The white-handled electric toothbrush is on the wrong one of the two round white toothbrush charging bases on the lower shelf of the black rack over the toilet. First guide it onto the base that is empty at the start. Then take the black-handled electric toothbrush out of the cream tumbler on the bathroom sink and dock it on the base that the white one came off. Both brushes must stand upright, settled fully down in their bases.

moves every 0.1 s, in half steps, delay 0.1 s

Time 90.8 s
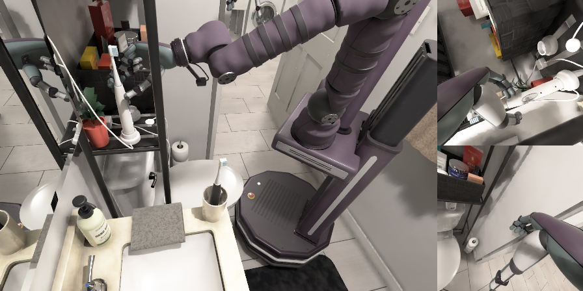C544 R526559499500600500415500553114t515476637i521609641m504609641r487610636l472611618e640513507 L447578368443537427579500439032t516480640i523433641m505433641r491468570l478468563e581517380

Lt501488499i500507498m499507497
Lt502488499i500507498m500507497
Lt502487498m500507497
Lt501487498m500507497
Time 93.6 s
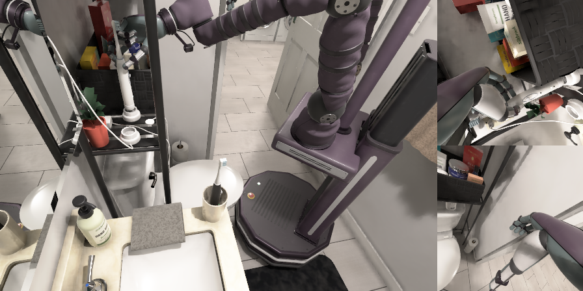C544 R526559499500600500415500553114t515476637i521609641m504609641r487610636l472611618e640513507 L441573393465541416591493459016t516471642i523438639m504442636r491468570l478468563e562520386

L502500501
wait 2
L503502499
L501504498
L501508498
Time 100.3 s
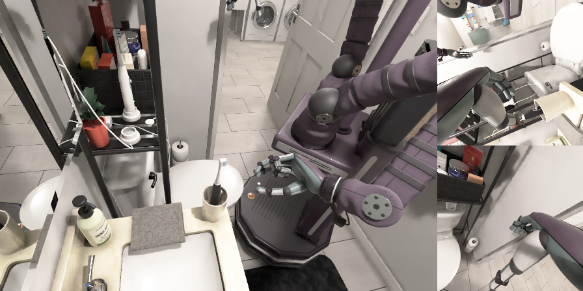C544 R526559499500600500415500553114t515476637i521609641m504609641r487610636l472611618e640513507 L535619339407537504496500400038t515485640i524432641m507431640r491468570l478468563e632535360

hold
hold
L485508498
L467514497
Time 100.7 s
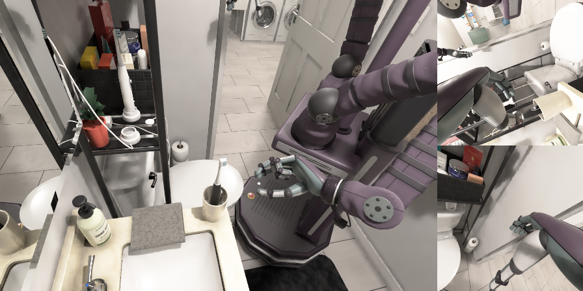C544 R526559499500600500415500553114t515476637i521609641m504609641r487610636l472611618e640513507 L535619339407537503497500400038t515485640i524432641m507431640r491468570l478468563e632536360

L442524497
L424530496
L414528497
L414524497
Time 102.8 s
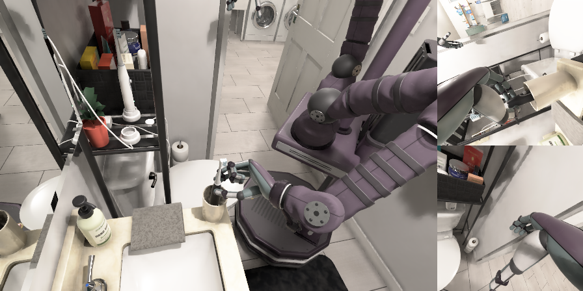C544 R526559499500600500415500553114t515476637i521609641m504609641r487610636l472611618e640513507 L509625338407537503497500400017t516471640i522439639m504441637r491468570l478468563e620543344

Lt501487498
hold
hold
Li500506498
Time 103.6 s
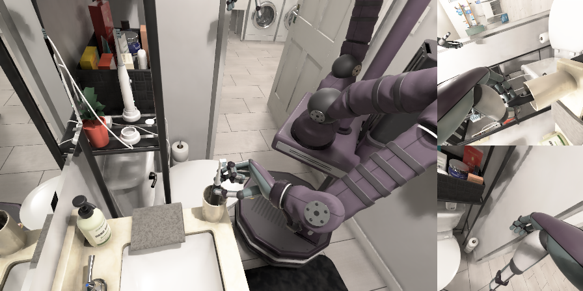C544 R526559499500600500415500553114t515476637i521609641m504609641r487610636l472611618e640513507 L509625338407537503497500400016t516471641i523439639m504441637r491468570l478468563e620543344

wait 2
L502488501
L502470501e506484517
L501442503e506468533
L501420503498498499500e509454549
L500396504498494499500e512444567
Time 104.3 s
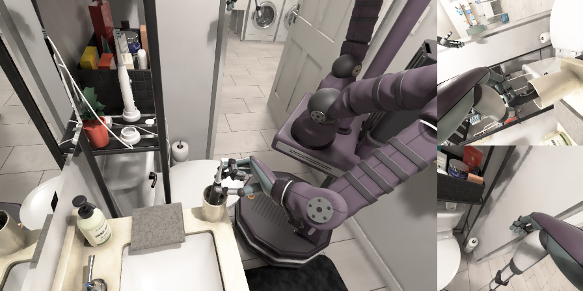C544 R526559499500600500415500553114t515476637i521609641m504609641r487610636l472611618e640513507 L509619338407538503497500400016t517471641i523439639m504442637r491468570l478468563e620539349

L496378511498490496500e521444581
L488370521498484496500e533450588
L480370535498480496500e544460589
L469376554497474494500e553472588
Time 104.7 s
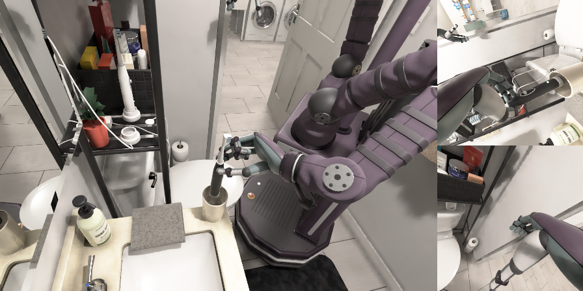C544 R526559499500600500415500553114t515476637i521609641m504609641r487610636l472611618e640513507 L508600340408540496503498400016t517471641i523439639m504442637r491468570l478468563e625530363

L460386574497468494500
L450400591497464494500
L444414602498464496500
L439428610498462496500
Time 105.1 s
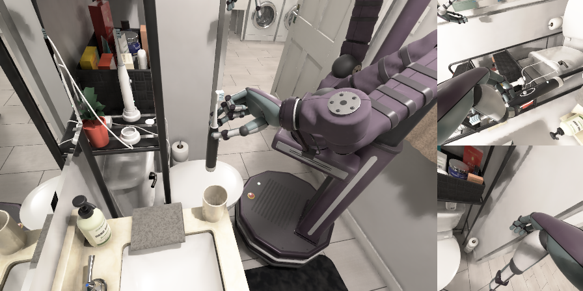C544 R526559499500600500415500553114t515476637i521609641m504609641r487610636l472611618e640513507 L501581351413544479521496402016t517471641i523439639m504442637r491468570l478468563e633527376

L434438616498462496500
L431450622498462499500
L428462622497460501500
L429474621498460503500e446506421
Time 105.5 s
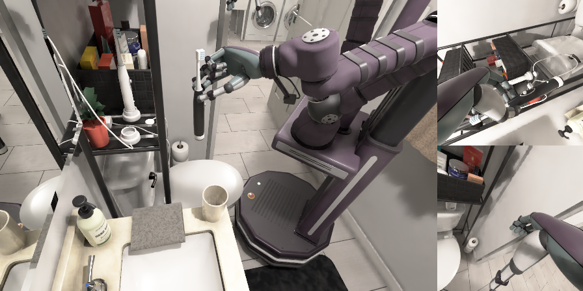C544 R526559499500600500415500553114t515476637i521609641m504609641r487610636l472611618e640513507 L490571369421546460542494410016t517471641i523439639m504442637r491468570l478468563e632525379

L431482617497460505500
L434488607498462508500
L438494601497466510500
L448500583497472510500
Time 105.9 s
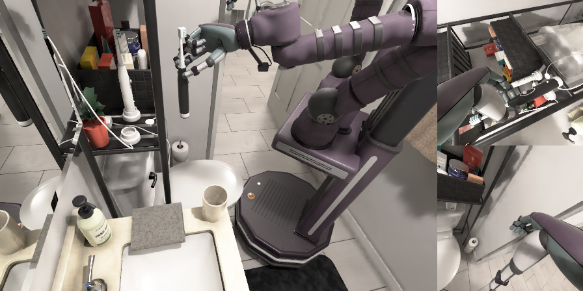C544 R526559499500600500415500553114t515476637i521609641m504609641r487610636l472611618e640513507 L479569386432545442562493422016t517471641i523439639m504442637r491468570l478468563e616523369

L462504563497480510500
L475504539496488507500
L489504519498494503500
L496502507
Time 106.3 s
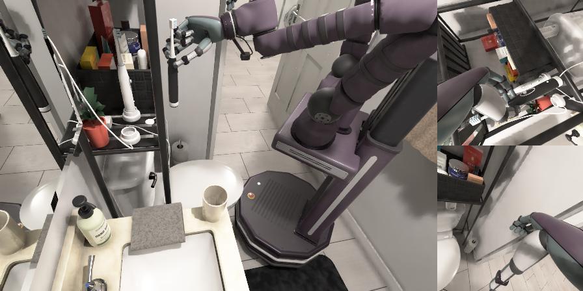C544 R526559499500600500415500553114t515476637i521609641m504609641r487610636l472611618e640513507 L473569395438541434571495430016t517471641i523439639m504442637r491468570l478468563e604520370

hold
hold
hold
L493502489
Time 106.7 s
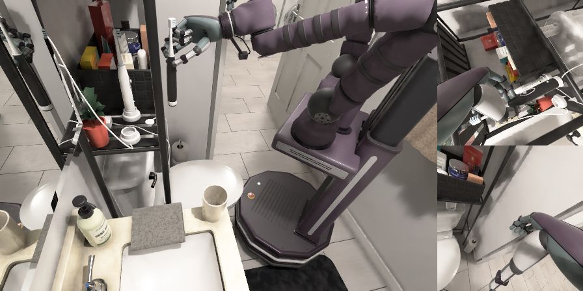C544 R526559499500600500415500553114t515476637i521609641m504609641r487610636l472611618e640513507 L473569396438541433572495430016t517471641i523439639m504442637r491468570l478468563e604520371

L479504476
L461506455497500501500
L446506437
L436508422497500501500
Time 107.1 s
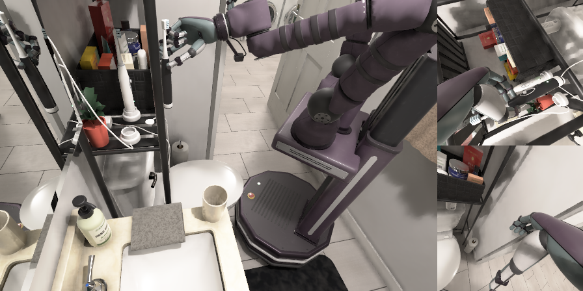C544 R526559499500600500415500553114t515476637i521609641m504609641r487610636l472611618e640513507 L467570390438540433572494430016t517471641i523439639m504442637r491468570l478468563e601519371

L431508415
L435510417496502500500
L440512424
L448512438
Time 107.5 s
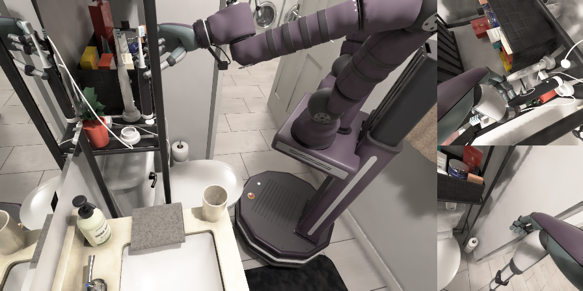C544 R526559499500600500415500553114t515476637i521609641m504609641r487610636l472611618e640513507 L456571377438539432571493430016t517471641i523439639m504442637r491468570l478468563e593519371

L455512449
L463510463
L472508472
L484506484500498500500
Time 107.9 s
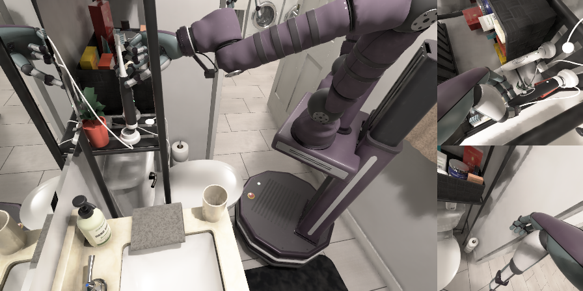C544 R526559499500600500415500553114t515476637i521609641m504609641r487610636l472611618e640513507 L448573369437539432571493430016t517471641i523439639m504442637r491468570l478468563e587520371

hold
hold
hold
L502500501
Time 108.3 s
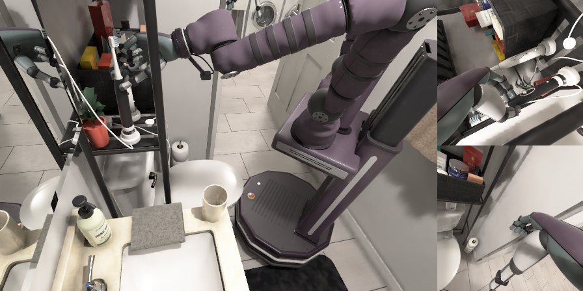C544 R526559499500600500415500553114t515476637i521609641m504609641r487610636l472611618e640513507 L447573368438539432572492431016t517471641i523439639m504442637r491468570l478468563e586520371

hold
L502498501
L502498501
hold
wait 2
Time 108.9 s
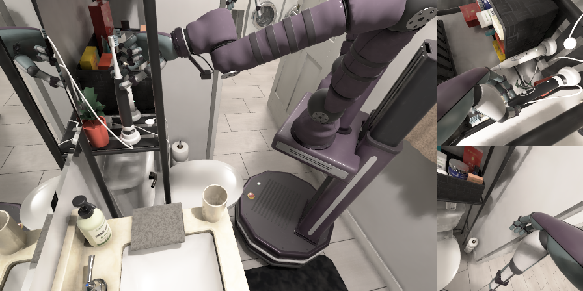C544 R526559499500600500415500553114t515476637i521609641m504609641r487610636l472611618e640513507 L447573369438539432572493431016t517471641i523439639m504442637r491468570l478468563e586520371

L503502499
L501504498
L501508498
L501512498
L501514498
L503514499
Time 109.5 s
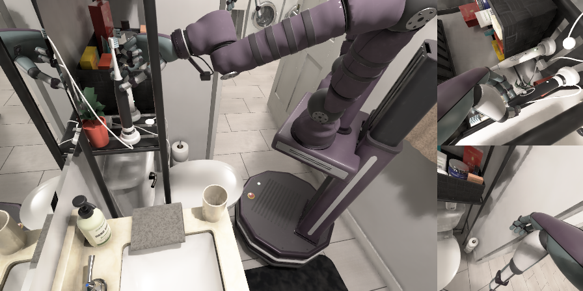C544 R526559499500600500415500553114t515476637i521609641m504609641r487610636l472611618e640513507 L447574368438539432572492431016t517471641i523439639m504442637r491468570l478468563e585520371

L501514498
L502514501e494506490
L502514501e495506488
L502514501e496508486
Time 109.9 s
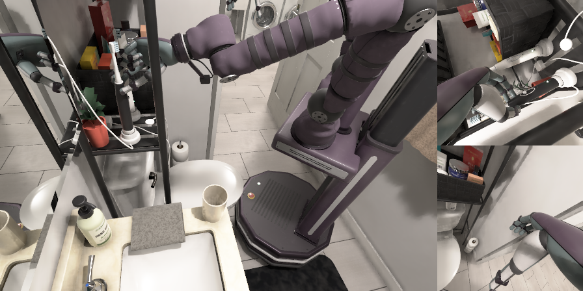C544 R526559499500600500415500553114t515476637i521609641m504609641r487610636l472611618e640513507 L447577368438539432572492431016t517471641i523439639m504442637r491468570l478468563e584520370

L503512499
hold
L502500501
L502500501
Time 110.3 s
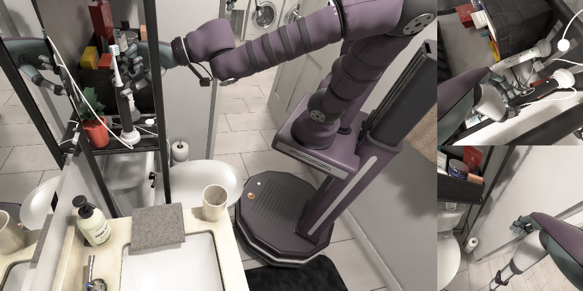C544 R526559499500600500415500553114t515476637i521609641m504609641r487610636l472611618e640513507 L447578368438539432572493431016t517471641i523439639m504442637r491468570l478468563e584521369

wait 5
Lt500494499i500503499m500502499
Lt500501500i500499500m500499500
Lt500502500i500497500m500498500
Lt500504499i500496500m500496500
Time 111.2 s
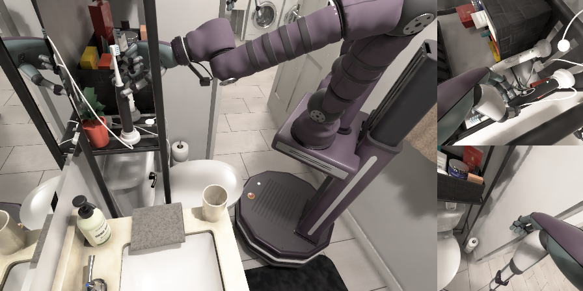C544 R526559499500600500415500553114t515476637i521609641m504609641r487610636l472611618e640513507 L447578368438539432572493431019t517473642i523438639m504441637r491468570l478468563e584521369

Lt500517499i500488501m500487502
Lt499514499i501490501m501488503
Lt499507499i501497501m502494503
Li501504500m502502501
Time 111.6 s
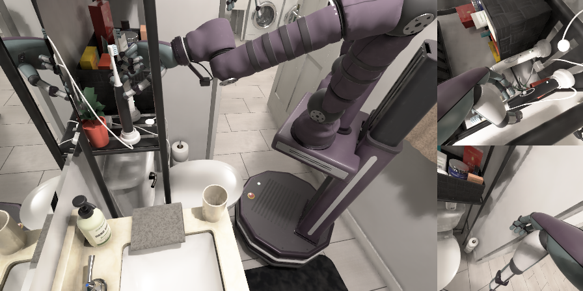C544 R526559499500600500415500553114t515476637i521609641m504609641r487610636l472611618e640513507 L447578368438539432572493431045t516487641i523427640m504429639r491468570l478468563e584521369

Lt499498499i500504500m501503500
Lm501501500
L507500504
L513500510
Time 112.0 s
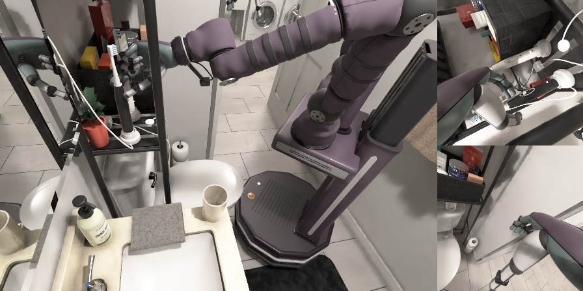C544 R526559499500600500415500553114t515476637i521609641m504609641r487610636l472611618e640513507 L447578368438539432572493431039t515485639i524431640m506431640r491468570l478468563e584521369

L523498520
L532498529
L542496543
L550496554
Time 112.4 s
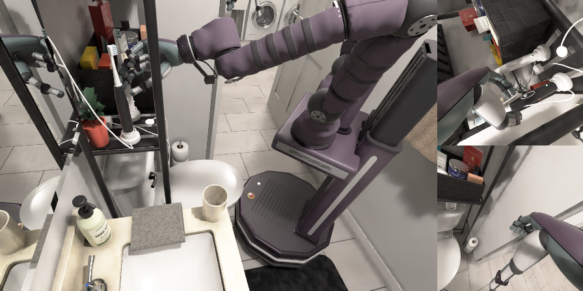C544 R526559499500600500415500553114t515476637i521609641m504609641r487610636l472611618e640513507 L452577373438539432572493431039t515485639i524431640m506431640r491468570l478468563e588521368

L559494566
L568492575
L570494579
L568494575
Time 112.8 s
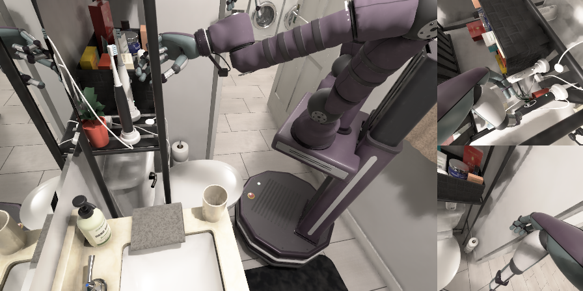C544 R526559499500600500415500553114t515476637i521609641m504609641r487610636l472611618e640513507 L462576384438539432572493430039t515485639i524431640m506431640r491468570l478468563e594521367

L557496562
L544496548
L531498531
hold
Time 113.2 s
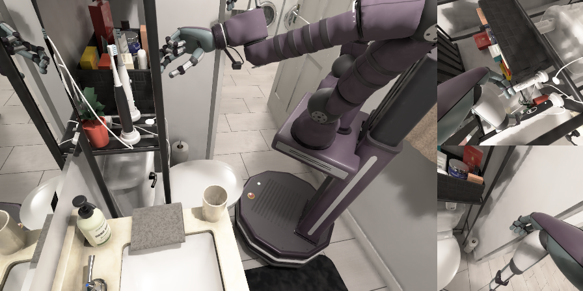C544 R526559499500600500415500553114t515476637i521609641m504609641r487610636l472611618e640513507 L470575393438539432572493431039t515485639i524431640m506431640r491468570l478468563e598522366

hold
hold
hold
hold
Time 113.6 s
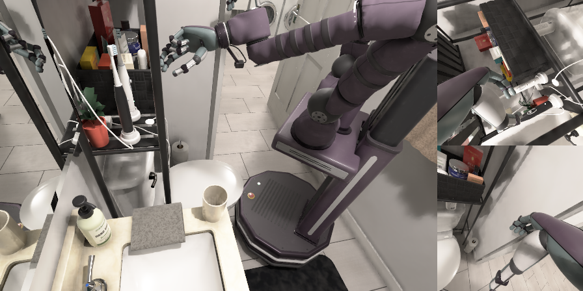C544 R526559499500600500415500553114t515476637i521609641m504609641r487610636l472611618e640513507 L471575394438539432572492431039t515485639i524431640m506431640r491468570l478468563e598522366

hold
hold
hold
hold
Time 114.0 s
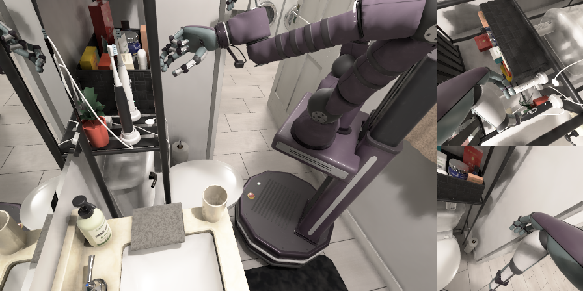C544 R526559499500600500415500553114t515476637i521609641m504609641r487610636l472611618e640513507 L471575394438539432572492431039t515485639i524431640m506431640r491468570l478468563e598522366

hold
hold
hold
hold
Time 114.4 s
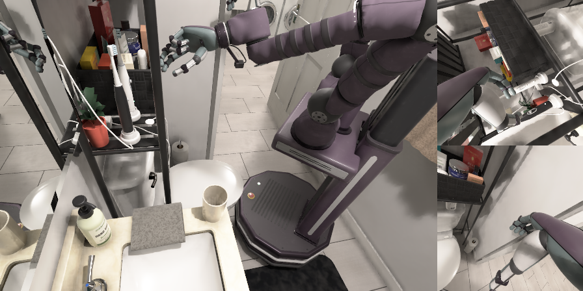C544 R526559499500600500415500553114t515476637i521609641m504609641r487610636l472611618e640513507 L471575394438539432572492431039t515485639i524431640m506431640r491468570l478468563e598522366

done
